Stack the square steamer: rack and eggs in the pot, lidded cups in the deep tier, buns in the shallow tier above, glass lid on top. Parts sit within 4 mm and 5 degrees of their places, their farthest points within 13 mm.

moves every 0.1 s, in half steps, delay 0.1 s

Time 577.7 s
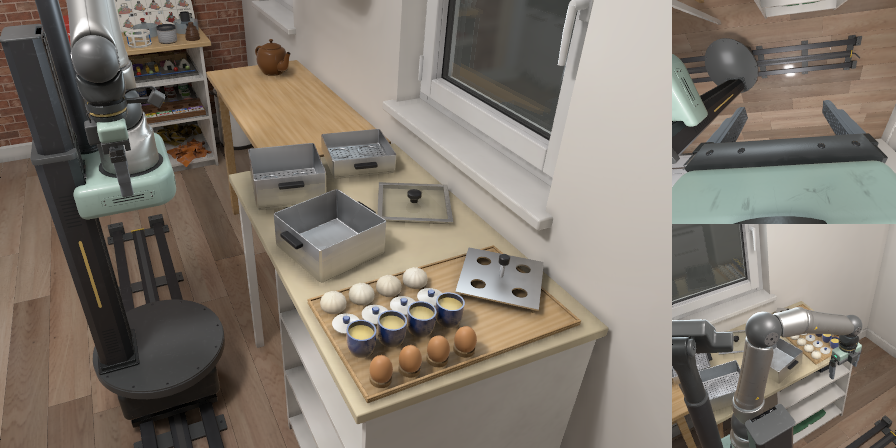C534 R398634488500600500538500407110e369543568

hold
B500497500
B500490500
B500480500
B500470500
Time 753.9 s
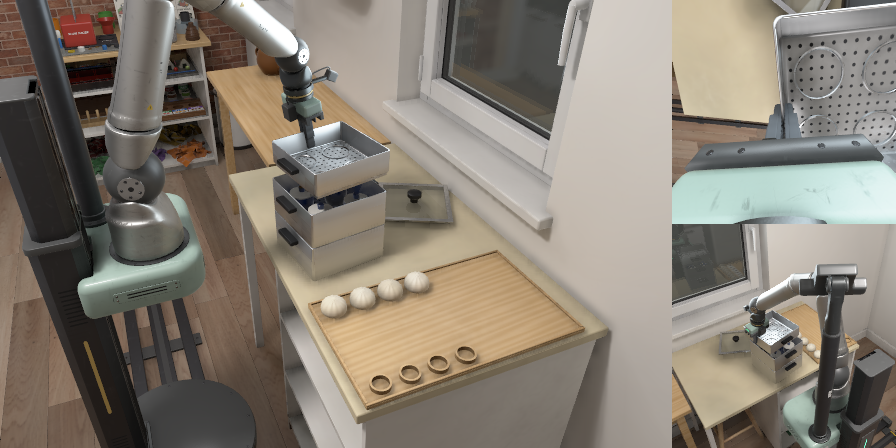C534 R482655564514599508553500415003e424544506

R501518485
R500504496
hold
hold
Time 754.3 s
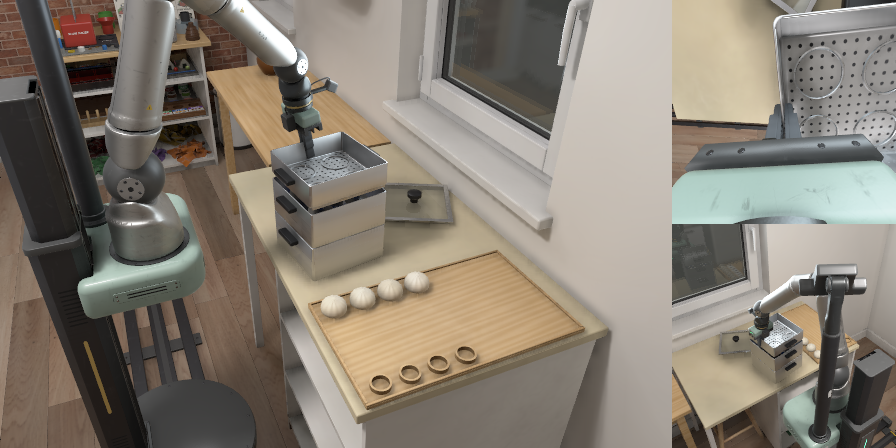C534 R482658562514599508552500414003e425544506

R500508500496500500500
R498518499495500502500
R500518500
R499512497
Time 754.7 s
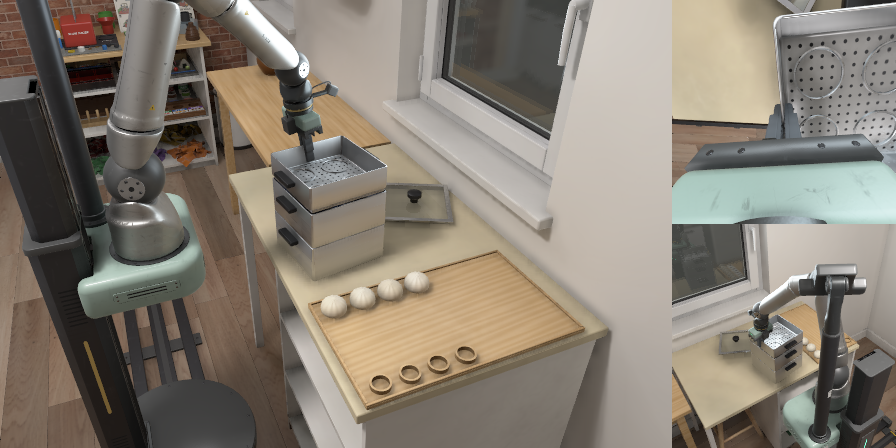C534 R482661562512599506552499414003e428545507

R499506497
R500500500
hold
hold
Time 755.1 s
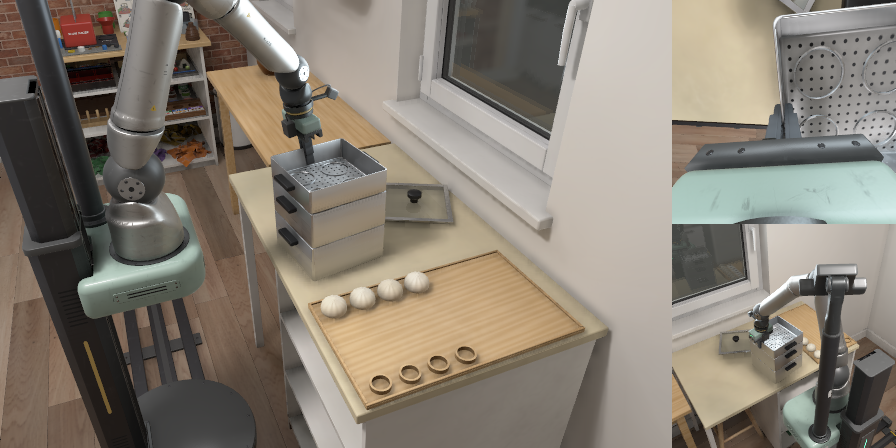C534 R482662562513599507552499414003e428546507

R501500498499500502540
R501500498499500502540
R500500500497500501540
R498500499500500500521
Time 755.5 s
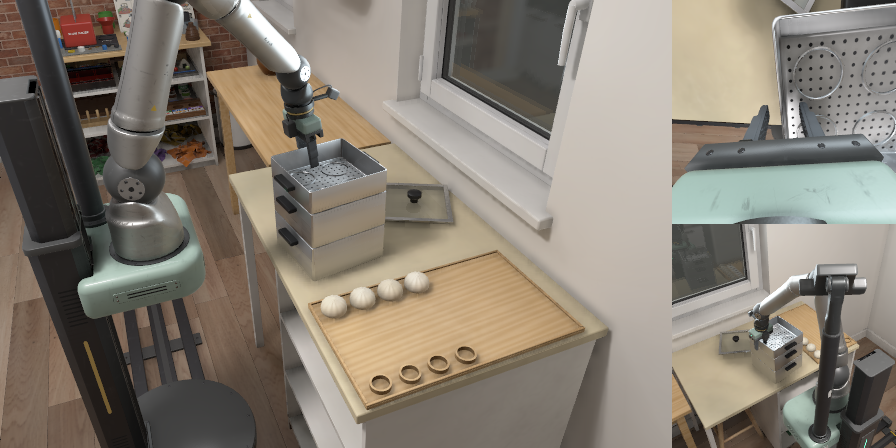C534 R482662562512599506552499414050e429546507

hold
R500500500
R501496503
R500474500
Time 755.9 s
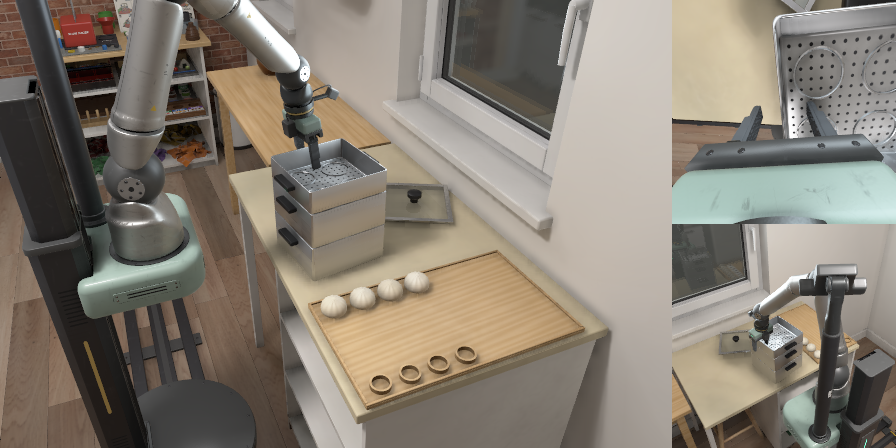C534 R482662562512599507552500414064e428546507

R502446496
R511422487498502499500
R525412477500506500500
R541422458501512503500
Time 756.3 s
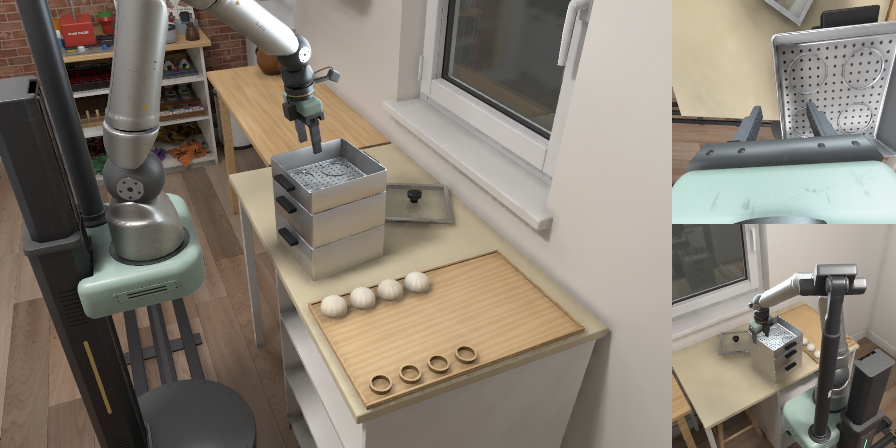C534 R485646559512599507550500413064e419543504

R558442442500520504500
R570468432498526504500
R573488429498528504500
R574502428500528504500e546510480
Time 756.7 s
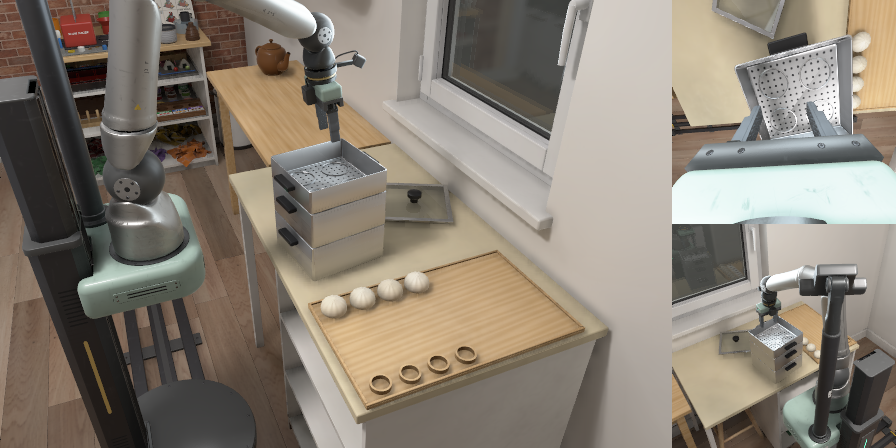C534 R499638545510599504533501406064e421543501

R575510426501528503500
R573518425499528502500
R572522427498528504500
R574526428500528504500
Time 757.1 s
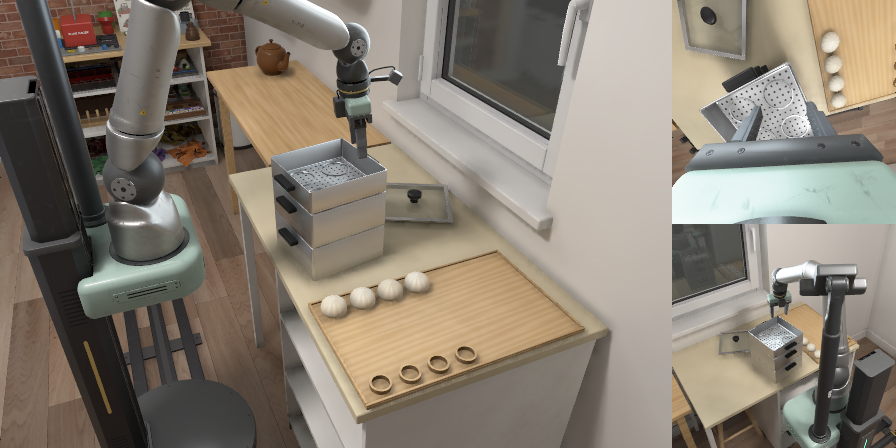C534 R516641529508600502512501401064e434547497

R572532428501530503500
R567542433499528502500
R563550437499528502500
R557564444501528503500
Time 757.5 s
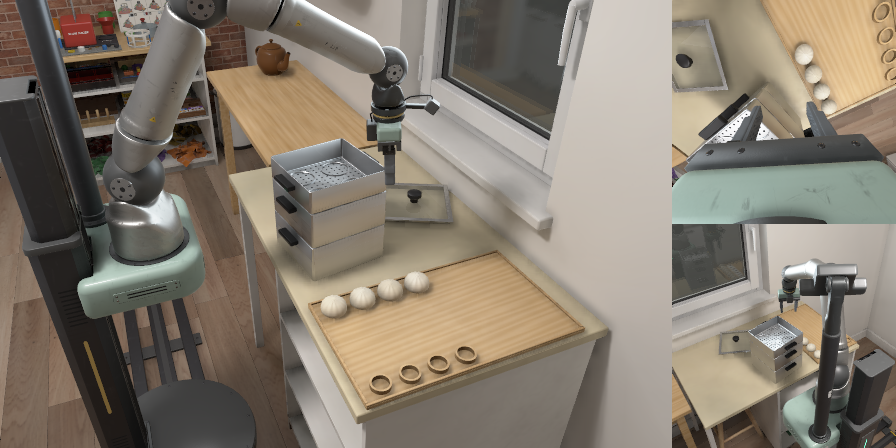C534 R531650513505600501489501401064e448554493

R551574447501528503500
R544584457499528502500
R535590466499528502500
R527596473500528504500e558552491
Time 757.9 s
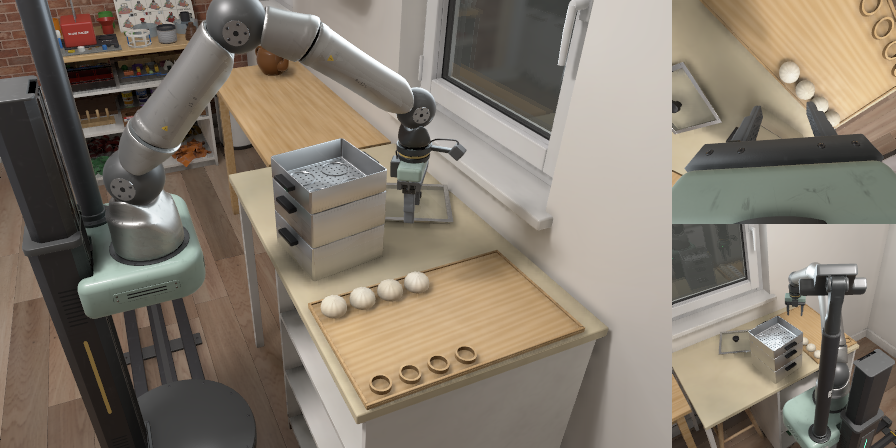C534 R541669504503600500468501405064e462564491

R520600479500528504500e555554492
R513598487499524502500
R507590495500518500500
R504572496500510500500
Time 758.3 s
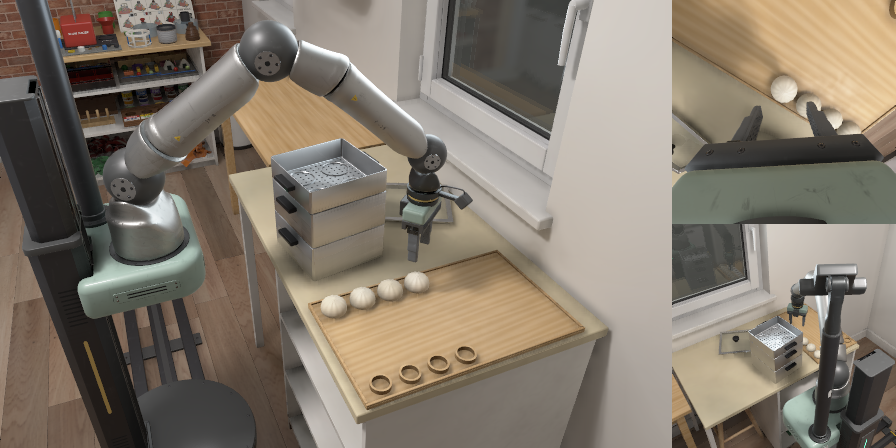C534 R544690500500600500451500413064e473576491

R502552496500504500500
R500526500
hold
hold
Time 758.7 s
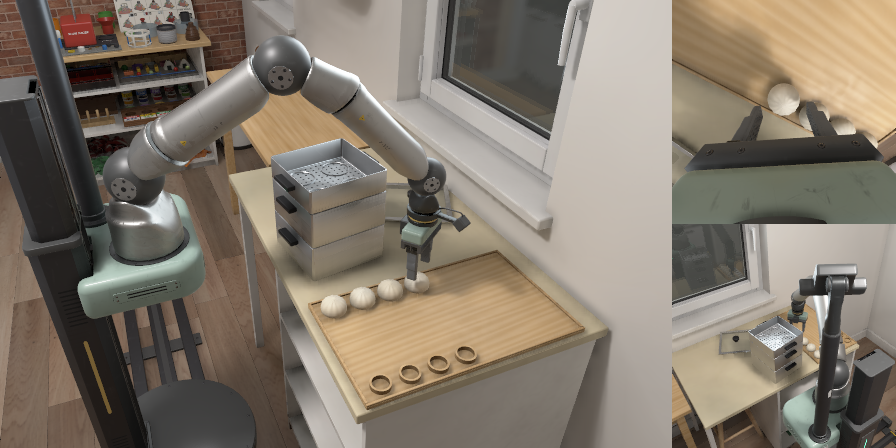C534 R544698500500600500450500414064e476580491

R499524502
R499550502
R499554502
R499542502
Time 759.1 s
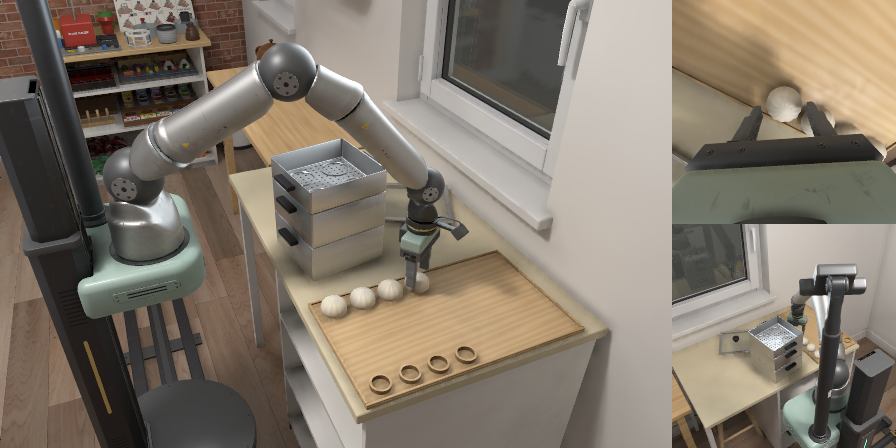C534 R544706500500600500450500414064e480584492

R500524500
hold
R500500500
hold
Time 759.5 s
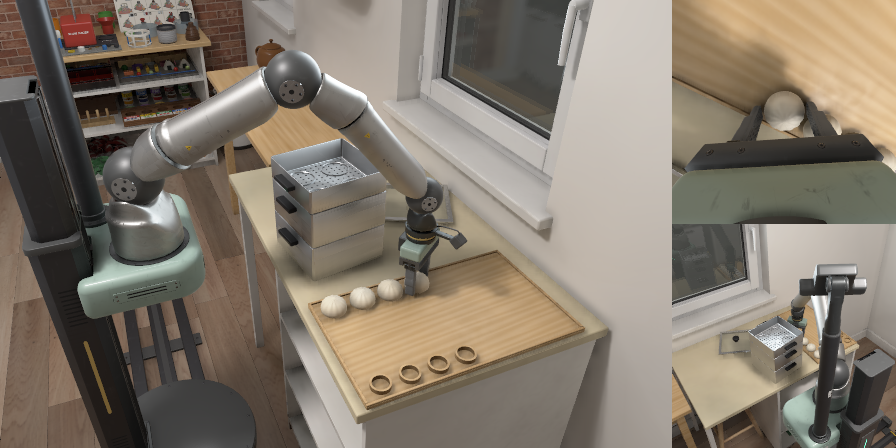C534 R544709500500600500450500414064e481586492

R500500500500500500484
hold
hold
hold
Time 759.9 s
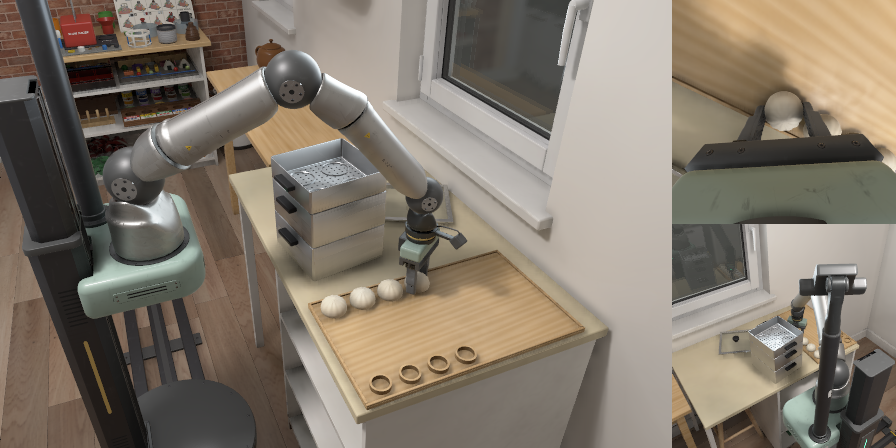C534 R544709500500600500450500414052e481586492

R500498500
R500484500
R500466500
R498440499
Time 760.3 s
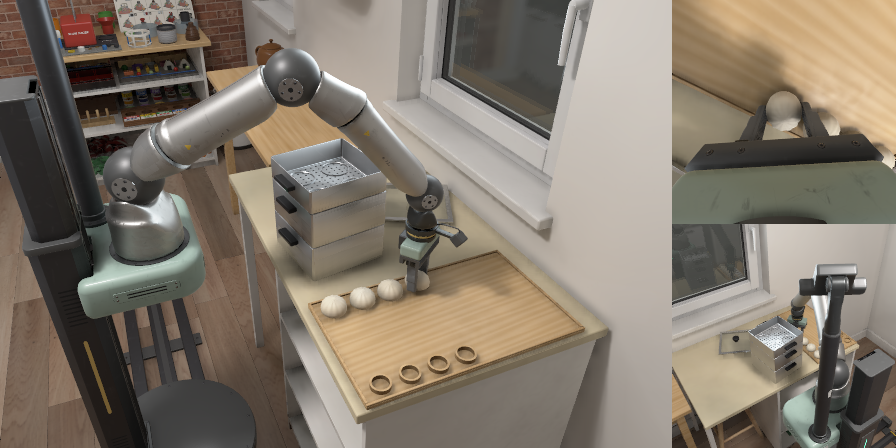C534 R544705500500600500450500414049e479584492

R497420501
R494406504
R490400506500498500500e454448493
R483400507502496501500
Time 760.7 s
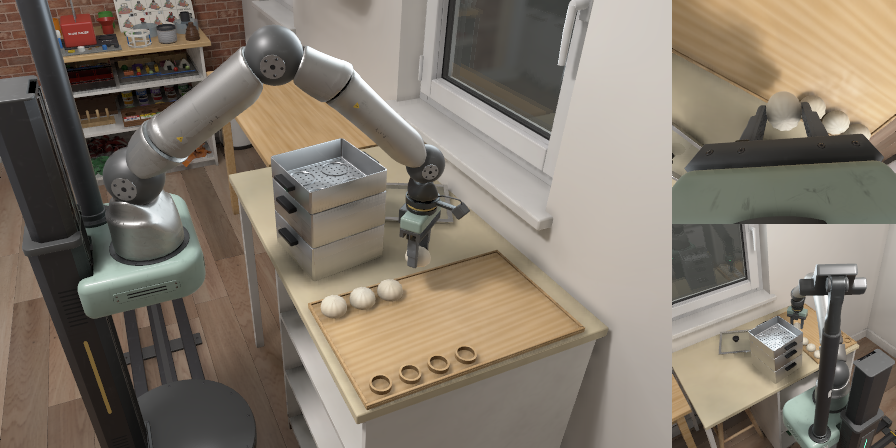C534 R543685501501600500450500413049e470572491

R479402507499494502500
R473404513499494502500
R464408518500494500500
R452414521500494500500
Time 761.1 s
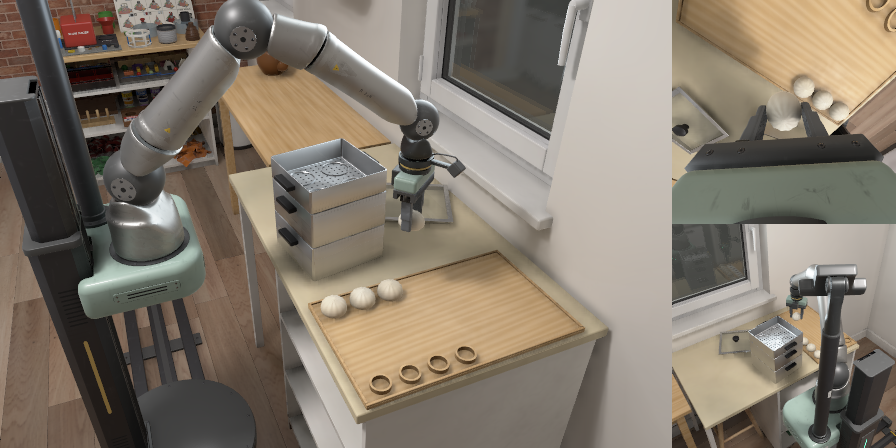C534 R538666503500600500454500411049e462564492

R442424527500494500500
R430438532500494500500
R422450535500492500500
R416458538499492502500
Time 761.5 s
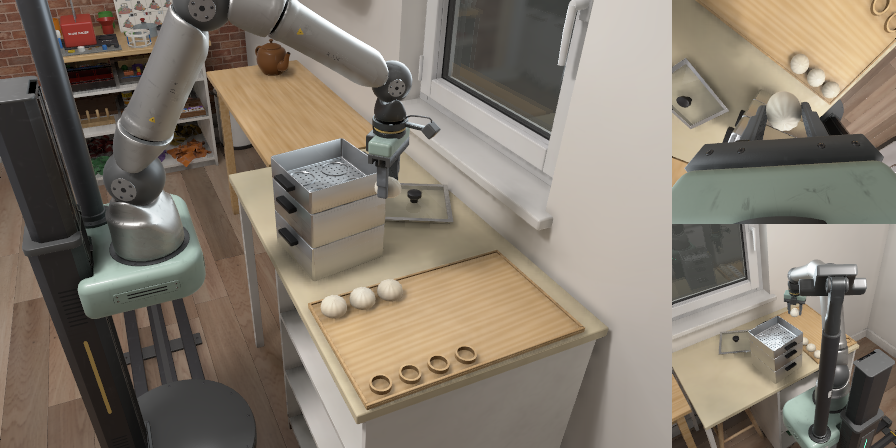C534 R521649510501600500459500409049e441550495

R413466539501494503500
R411472540502494501500
R411476540500494500500
R416492538499494502500
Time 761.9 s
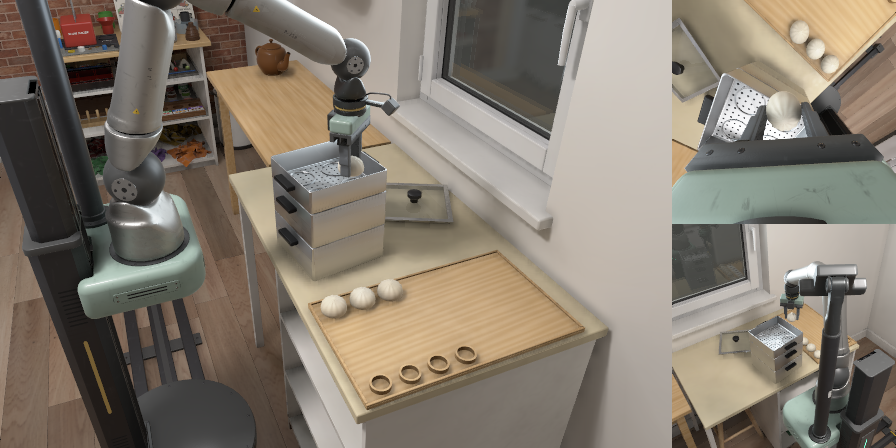C534 R502643519501600500463500407049e423544498

R427510535
R453524523500498500500
R474532512
R491524504
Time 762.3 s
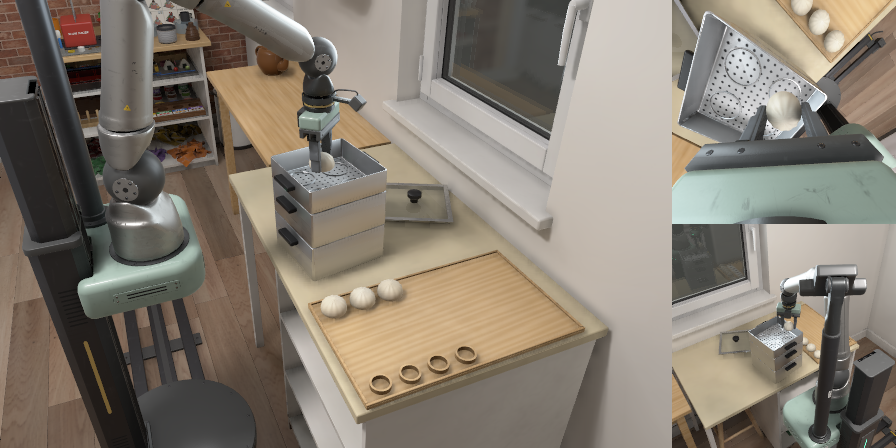C534 R490647524501600500465500406049e416542499

hold
hold
hold
R501516498
R500532500
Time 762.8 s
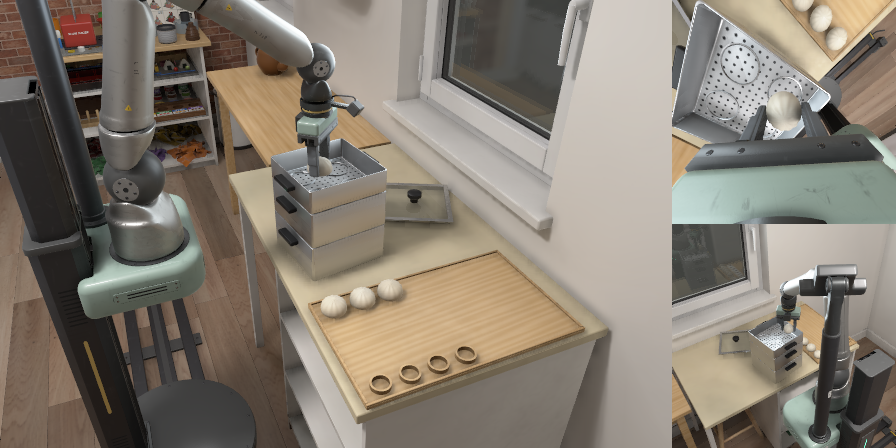C534 R490649525501600500465500406049e417542499

R500544500
R498546499
R498542499
R500536500
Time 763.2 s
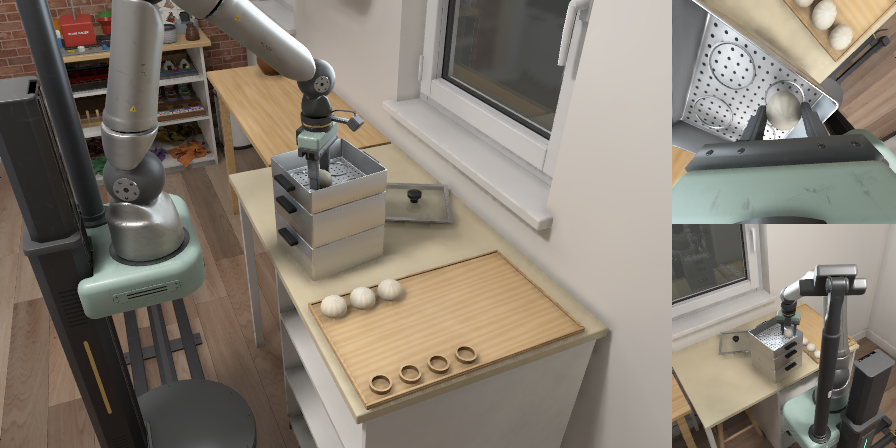C534 R490658524501600500465500406049e423544499

R500526500
R500518500501500503500
R500508500
R502502501500500500500
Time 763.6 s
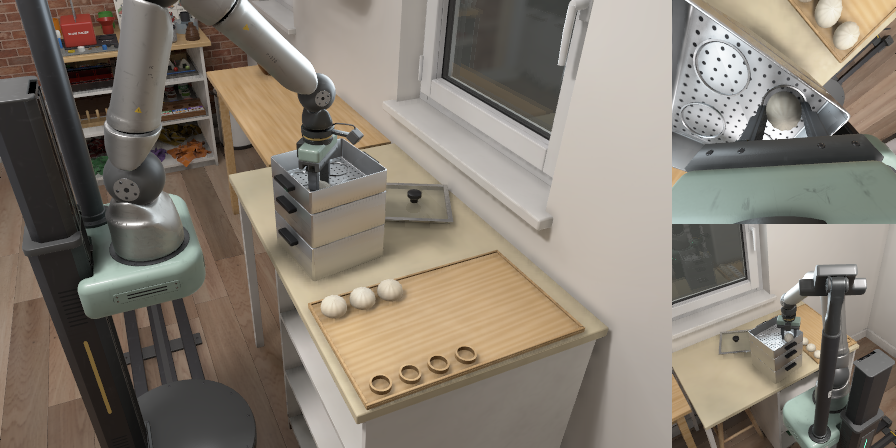C534 R489663524500600500465500406049e426545499

R500500500
hold
R500500500500500500515
hold
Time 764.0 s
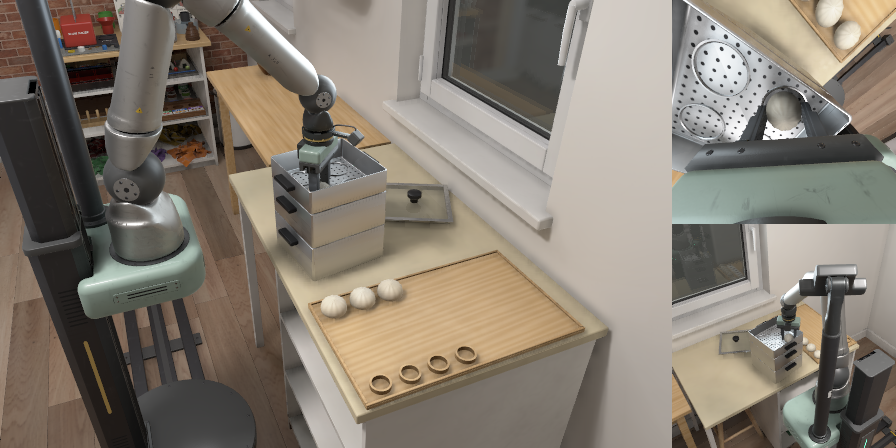C534 R490664524500600500465500406050e427545500

hold
hold
R500496500
R500474500
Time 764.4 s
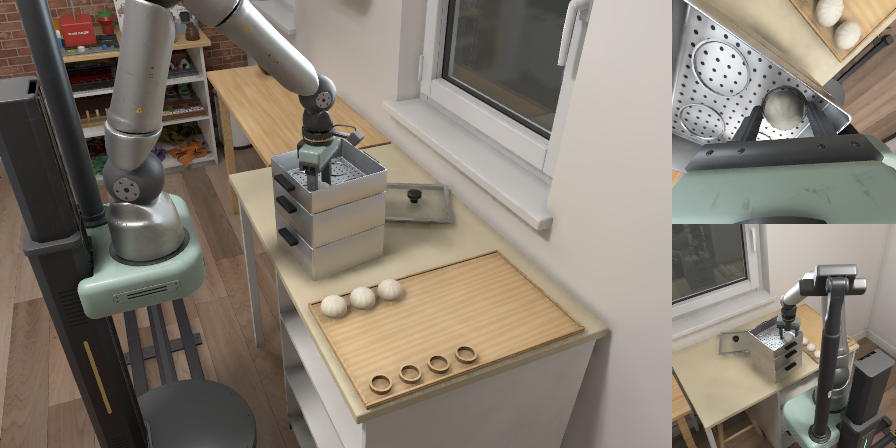C534 R490663524500600500465500406064e427545500

R502448496
R512426490
R525418481500502500500
R545436464500504500500
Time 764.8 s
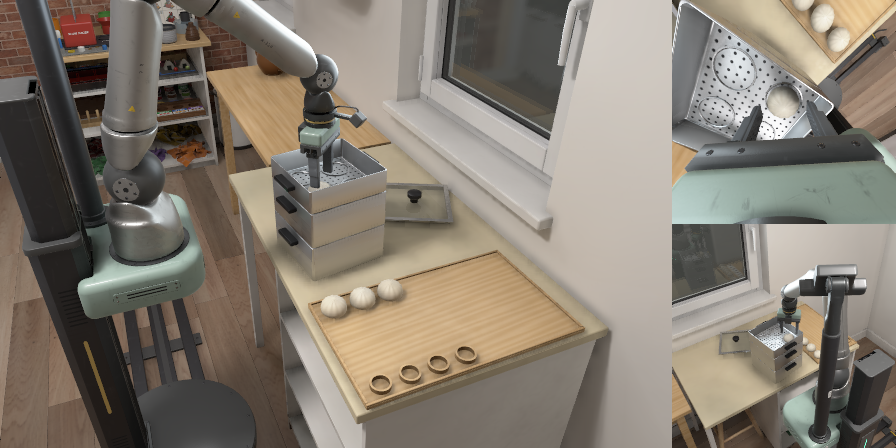C534 R492648522500600500465500406064e419543499

R563468449500506500500
R574502441500506500500
R575524439500506500500e570518477
R574538441500506500500
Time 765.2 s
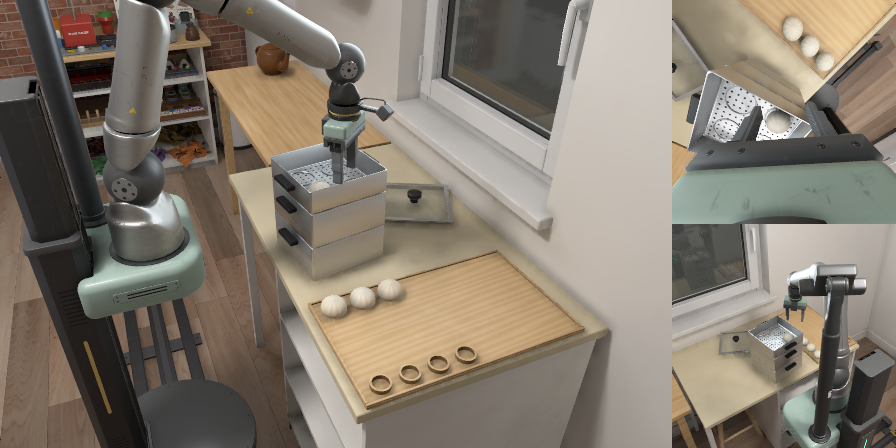C534 R508647510500600500461500408064e429545495

R572546442500506500500
R563558451498506499500
R554572460498508499500
R541584467501508498500
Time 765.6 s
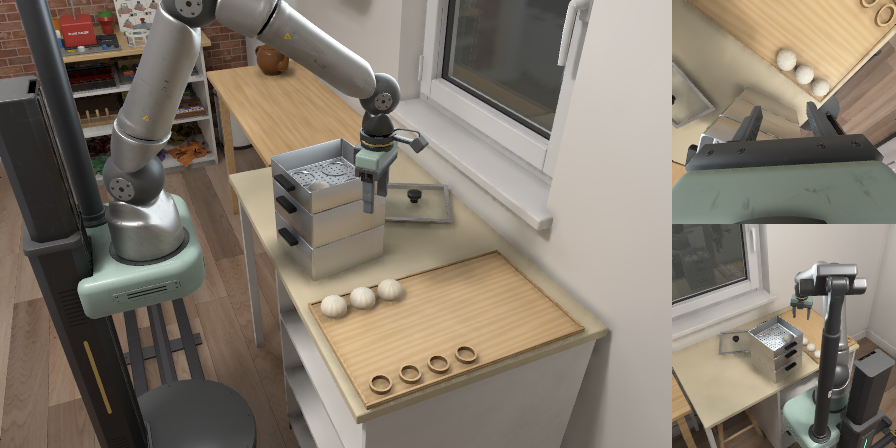C534 R522660499499600500456499410064e446553491

R533590474501506498500
R523594480498506499500
R518598487500506500500
R511594492501506498500
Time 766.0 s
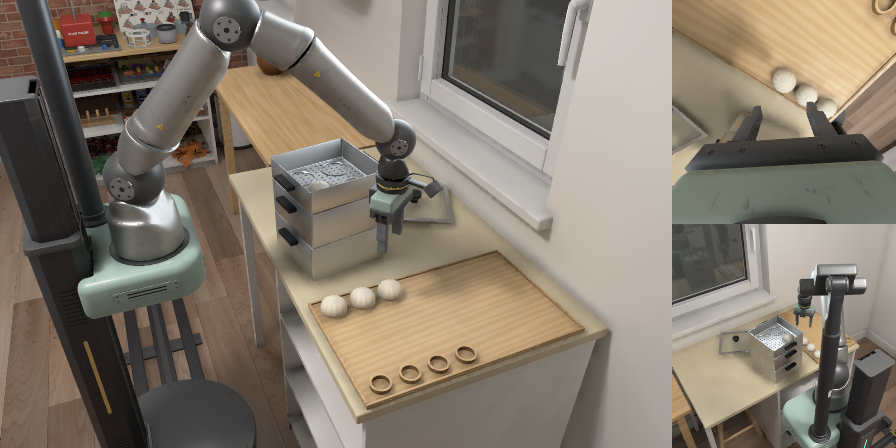C534 R528681494499600500452500412064e460563489

R507586495
R503568499498502499500
R501550498
R500526500
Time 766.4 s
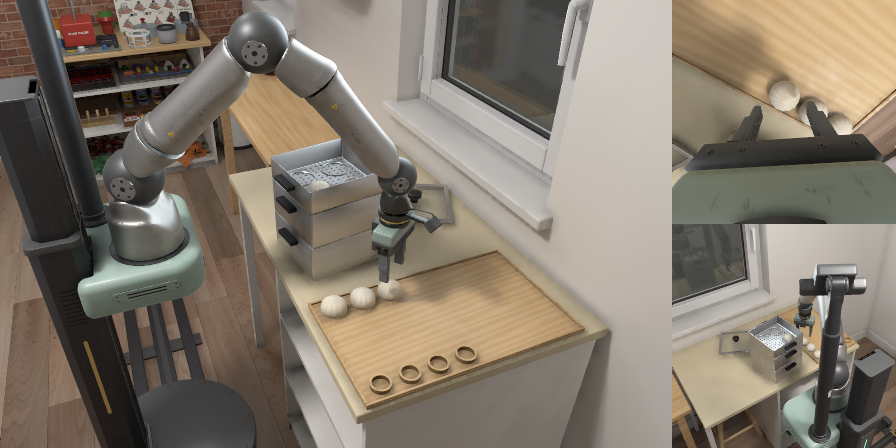C534 R529695493500600500450499414064e467569489

hold
hold
hold
hold
R498526499e513514488
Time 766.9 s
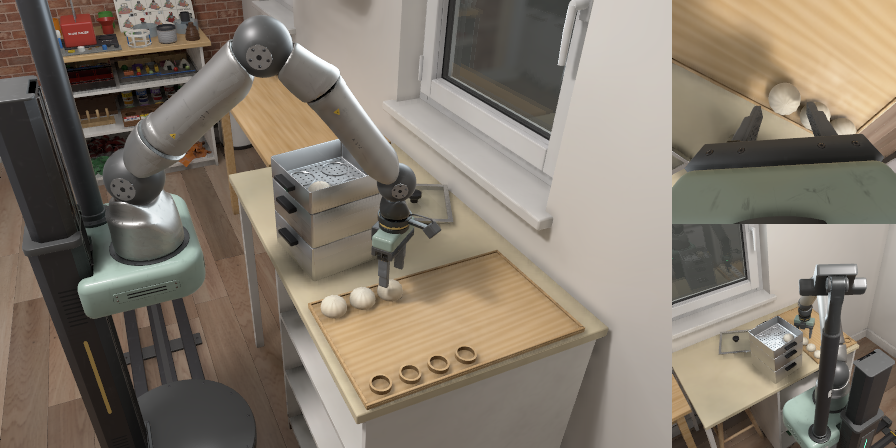C534 R529697494500600500450500414064e469571489

R498550499e524528487
R501554498502500501500e525532495
R500542500
R498524499
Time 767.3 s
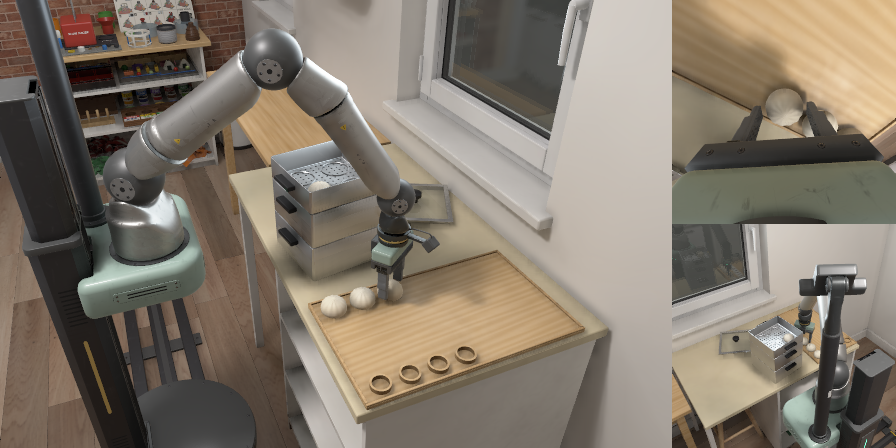C534 R529708493500600500450500413064e474577488

hold
hold
hold
R500500500500500500484
hold
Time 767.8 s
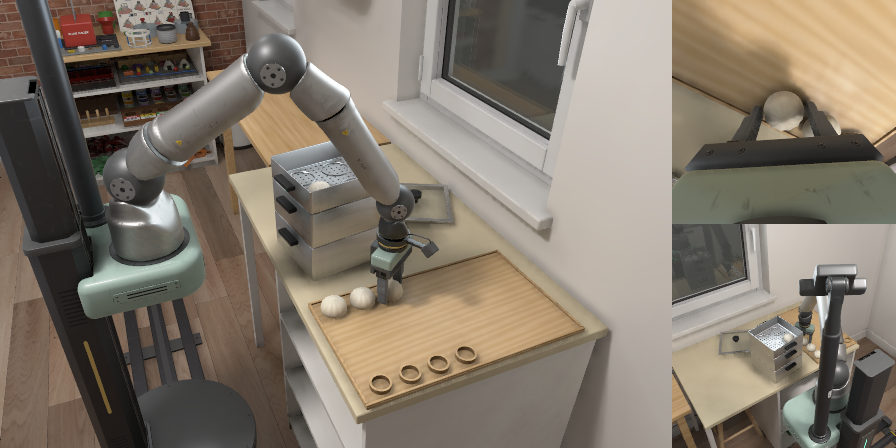C534 R528709493500600500450500414063e474578488

hold
hold
R500498500
R500484500
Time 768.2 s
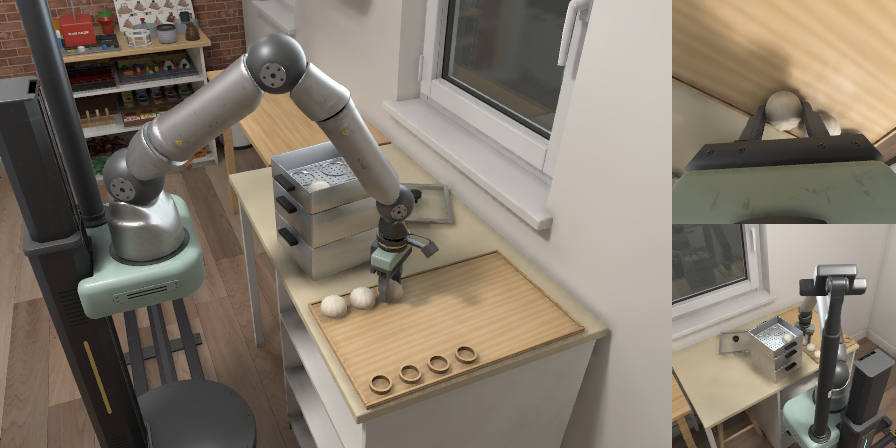C534 R528709493500600500450500413051e474578488

R502464501
R500438500
R500416500
R500402500
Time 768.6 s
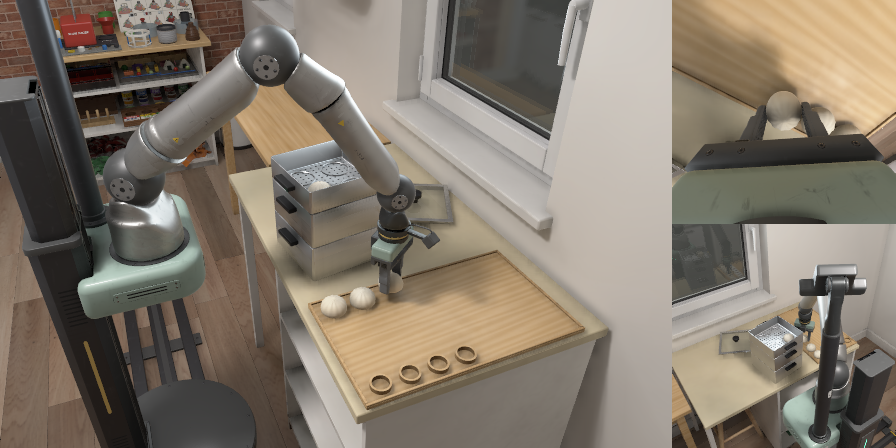C534 R528699493500600500450500414049e468570488

R500398500
R499396502
R496396507
R494400517500494500500
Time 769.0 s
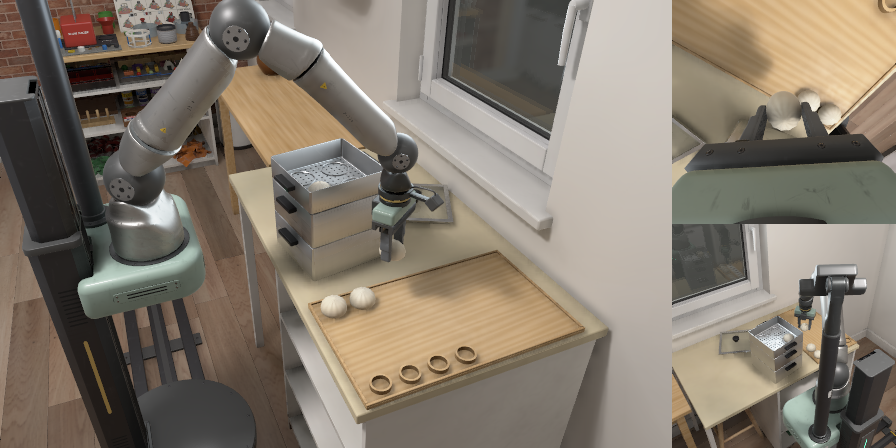C534 R528676494500600500450500414049e456560489

R488402528500490500500
R482410545500488500500
R475422559500486500500
R468440573500486500500
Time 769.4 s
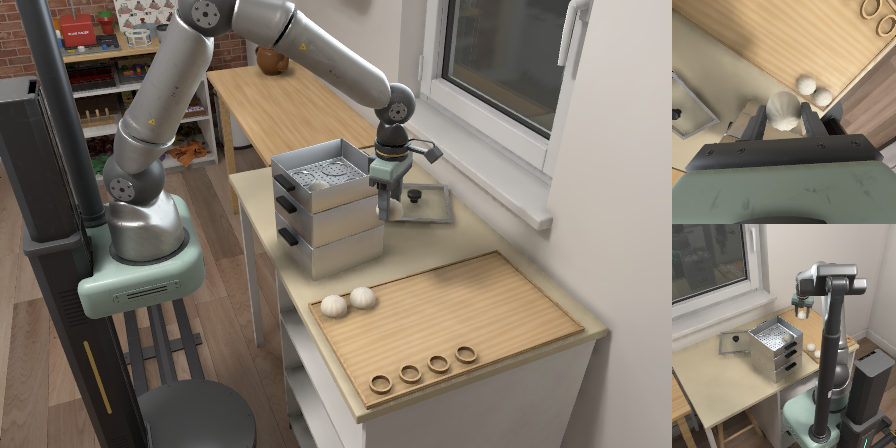C534 R525655502500600500457500410049e444552493

R464456585501486503500
R462470590501486503500e473486518
R462478590500486500500e476488517
R462488589500488500500
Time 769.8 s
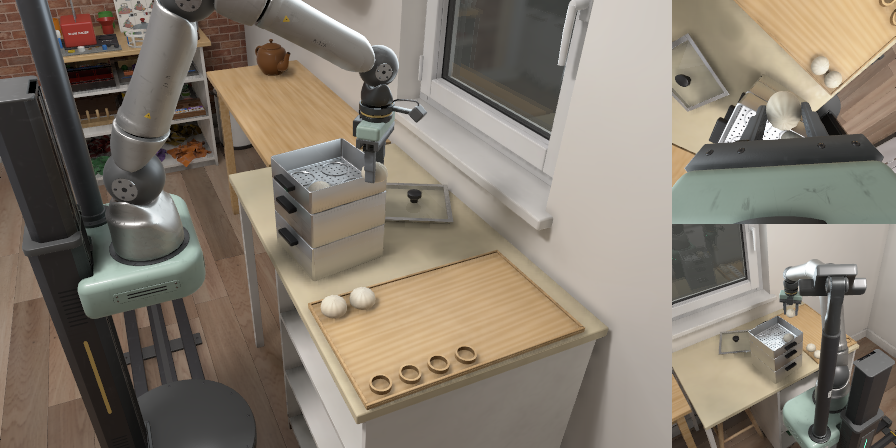C534 R517645520500600500467500406049e437548498

R465500583500490500500
R476516557500492500500
R486526533
R495520515
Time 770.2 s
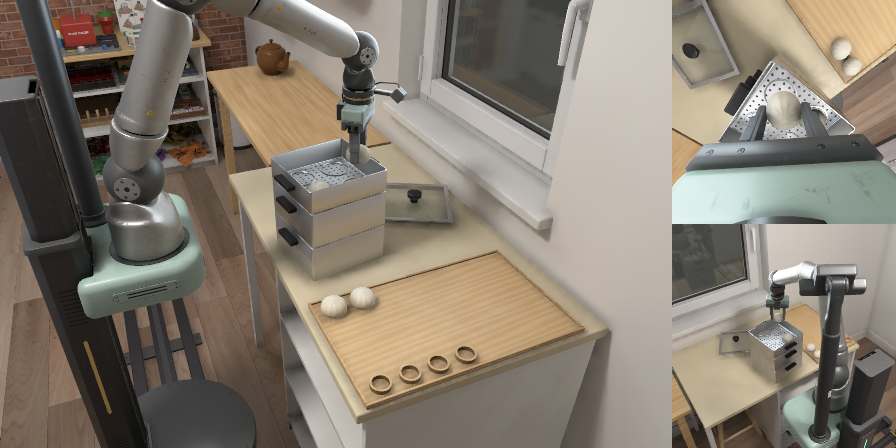C534 R510647535500600500474500404049e437548501

hold
hold
hold
R500524500
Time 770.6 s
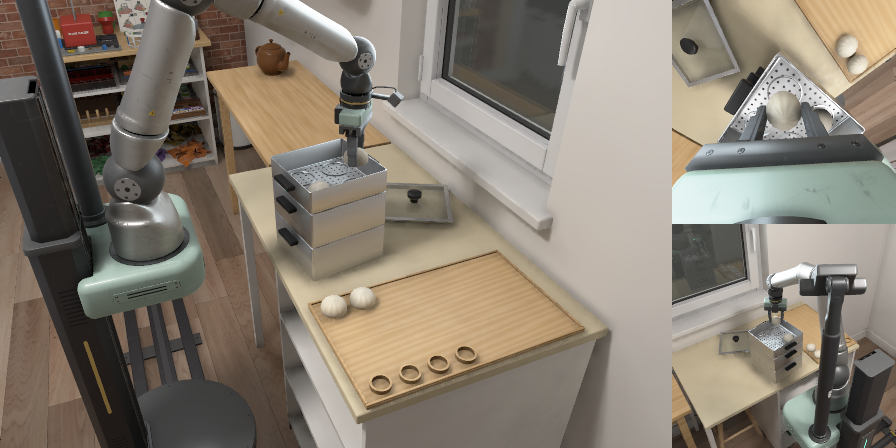C534 R510648537500600500474500404049e437548502

R501546498
R501556498
R500552500
R500542500
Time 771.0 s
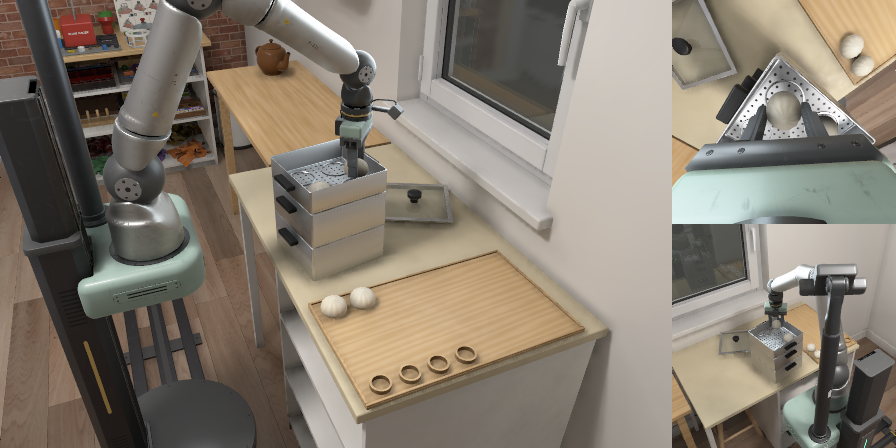C534 R510658536500600500474500404049e442551502

R500530500
R498514499
R500504500
hold
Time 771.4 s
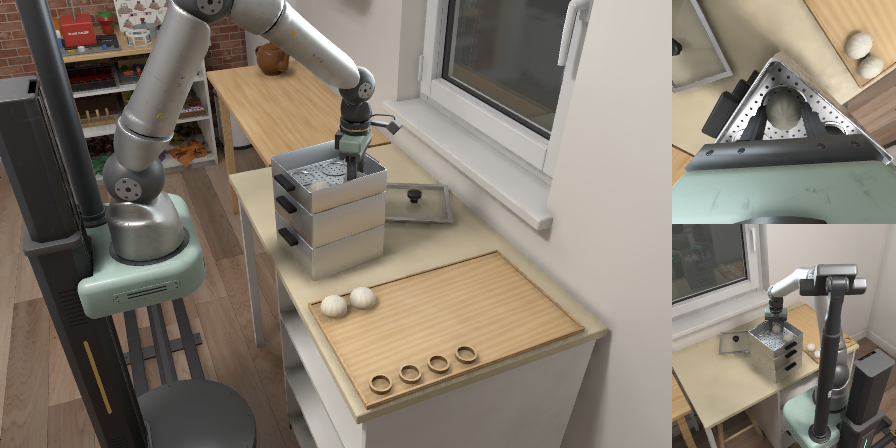C534 R510664536500600500473500404049e444552503

hold
R500500500502500501515
hold
R500500500500500500500
hold
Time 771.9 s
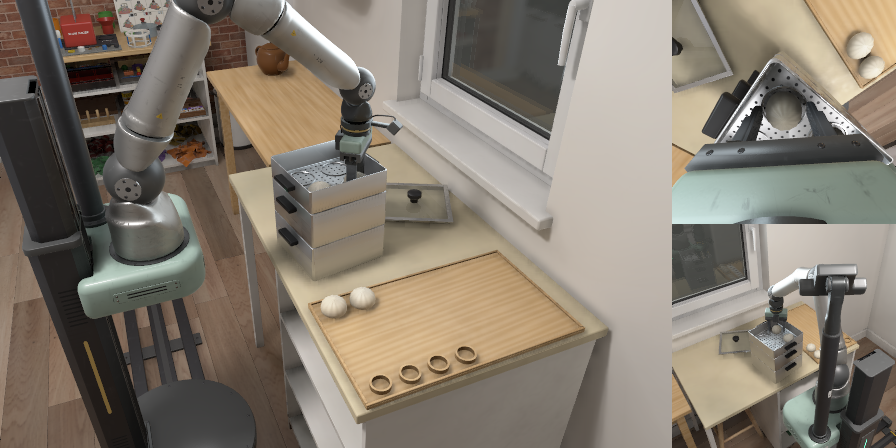C534 R510664536500600501474501404064e444552503

R500484500
R501458498
R500434491
R501414476500502500500
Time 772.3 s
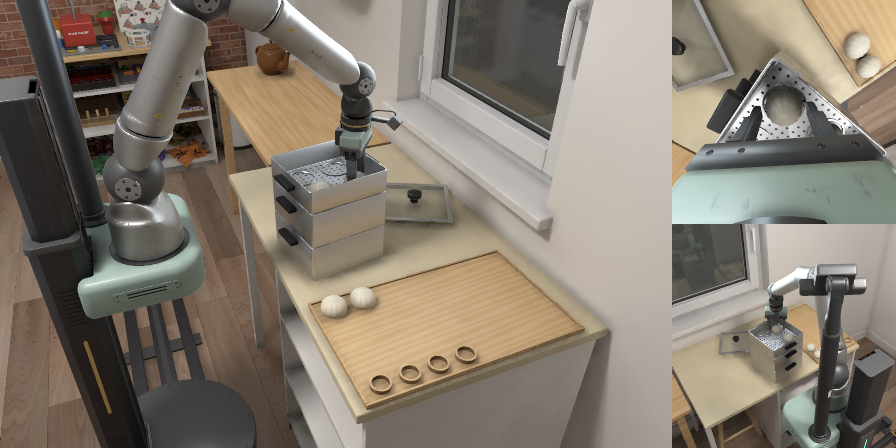C534 R510657536500600501474501404064e440550502

R502420452500504500500
R504444424500508500500
R506476407499510502500
R505502400499508502500
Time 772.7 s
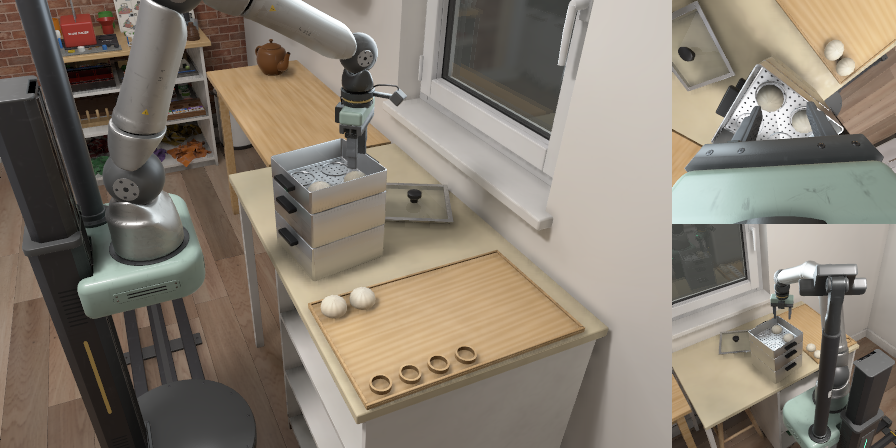C534 R510643526500600501470501405064e433547499

R506522398500508500500
R506536403500510500500
R505554413498510499500
R504572428498510499500e532514471
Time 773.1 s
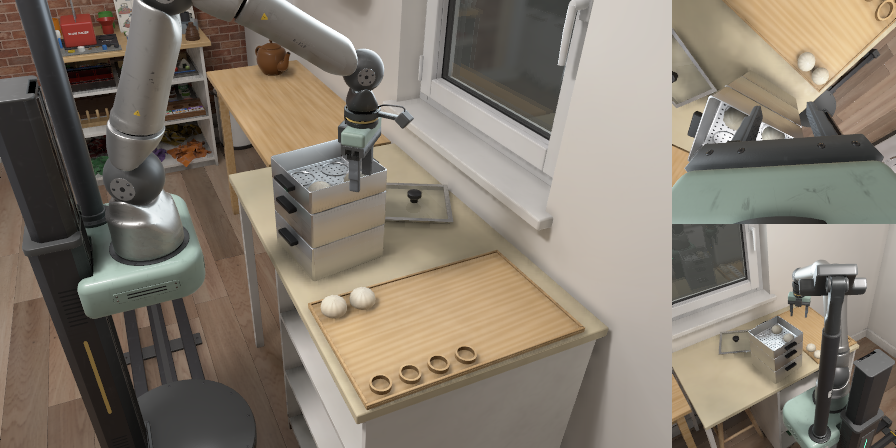C534 R512648501500600501463501407064e434547493

R504586444500510500500
R504596455500510500500
R502600470498508499500
R501602480498508499500
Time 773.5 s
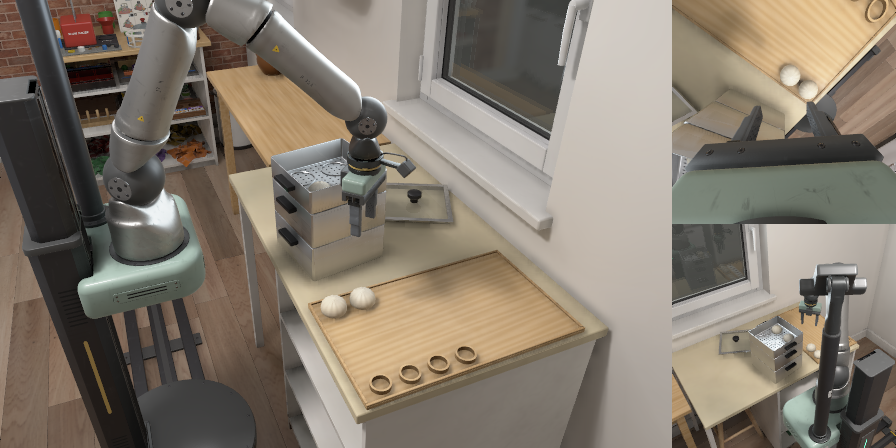C534 R513668490500600501456500410064e445553487

R500600487500510500500
R500596491500508500500
R500582496500506500500
R501564498
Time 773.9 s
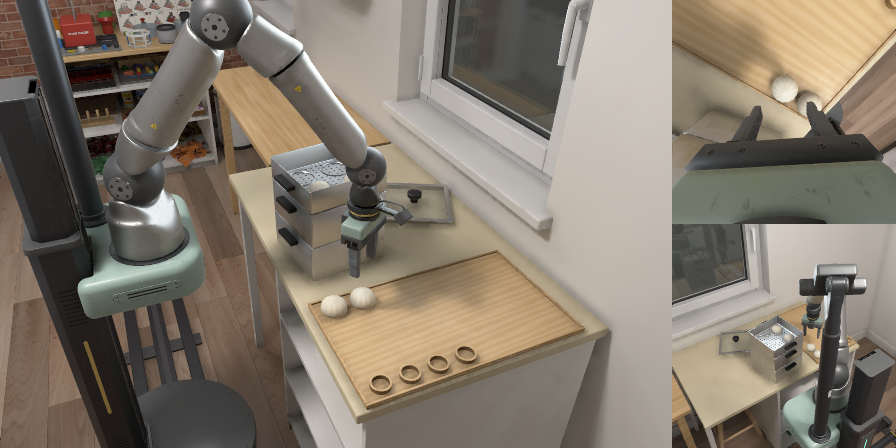C534 R513690487499600501450500413064e458562486

R501540498
R500516500
hold
hold
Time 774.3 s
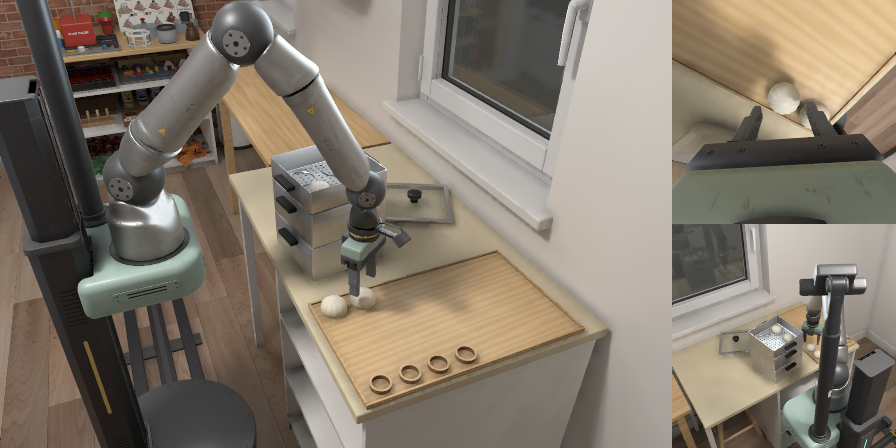C534 R513698487499600501450500414064e462564485

R500524500
R500550500
R500554500498500499500
R500542500
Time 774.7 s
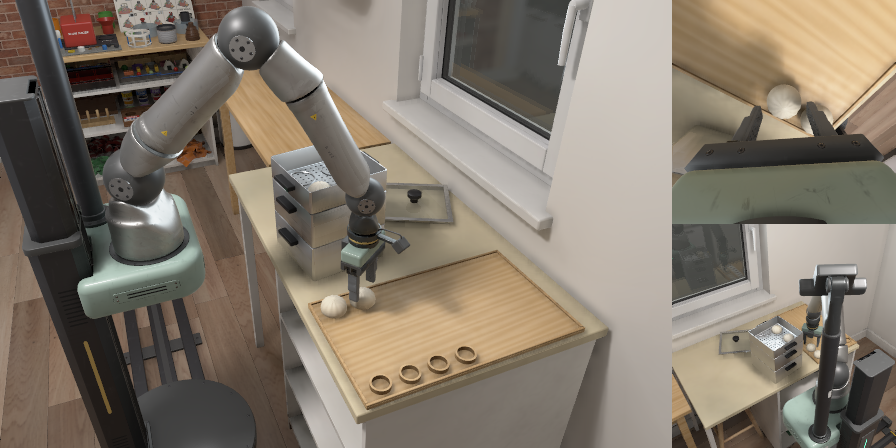C534 R513705487499600500450500414064e467569486

R500524500
hold
hold
hold
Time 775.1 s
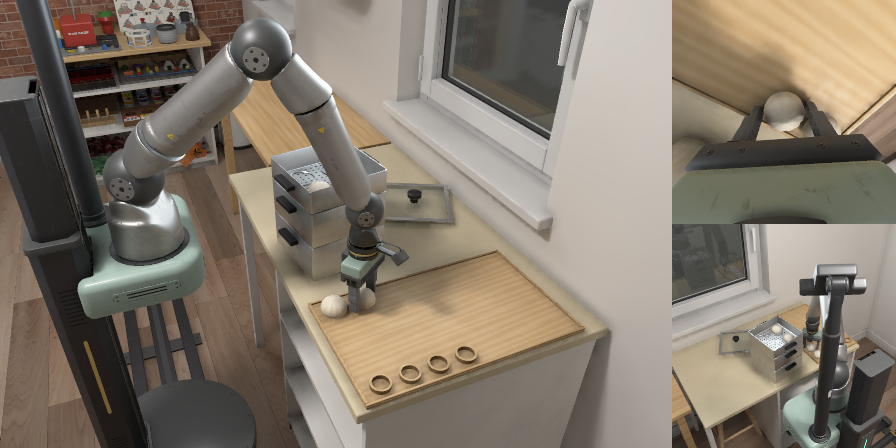C534 R513709487500600500450500414064e469571486

R500500500500500500484
hold
hold
hold
